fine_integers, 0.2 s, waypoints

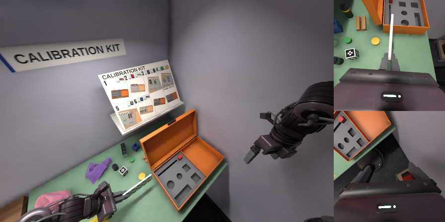R 303 -413 323, 0 0 -100, 0 -100 0, 110. L 319 155 114, 32 -60 -73, -88 -47 0, 7. Base. Head -9 39. Camera 137 -14 740, 77 -12 -63, -15 -99 0
30264,-41274,32324,-31398,5,52,11000,31902,15481,11402,22384,-13503,8802,746,0,0,0,-1495,6796

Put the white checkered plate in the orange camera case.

30198,-41242,32348,-31400,4,32,11000,32294,12961,11486,22375,-13496,8803,0,-17,1,0,-1500,6798
